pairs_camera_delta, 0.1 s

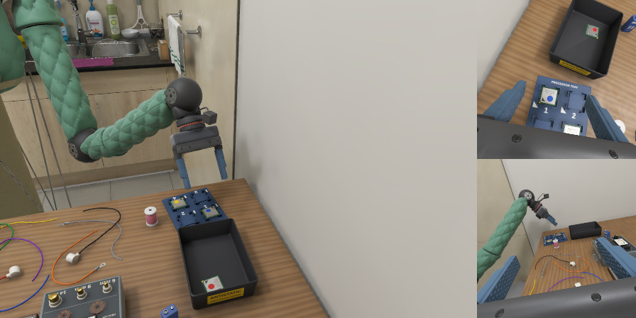R -580 56 530, 93 -10 35, 35 48 -80, 110. L -79 49 785, 25 97 0, -88 23 -41, 84. Camera 571, 3 -84 -53

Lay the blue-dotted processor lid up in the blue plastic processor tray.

R: position x=+0 y=+0 z=+0 rotation rx=-0.1 ry=+0.0 rz=+0.0 | L: position x=-15 y=-36 z=-5 rotation rx=+0.1 ry=+0.4 rz=+0.3 grip=+26
